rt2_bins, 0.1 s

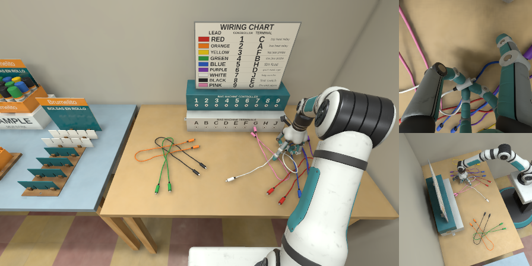R 609 -244 859, 0 0 -100, -59 -81 0, 11, tips 0 -14 133, 90 -29 145, 8 12 132, -7 11 132, -92 -30 144. Base. Head 0 45. Camera 24 185 1557, 71 0 -71, 0 -100 0

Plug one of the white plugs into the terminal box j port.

0 134 126 126 128 128 128 255 128 128 128 128 128 128 128 128 128 128 128 128 128 128 128 128 128 128 128 128
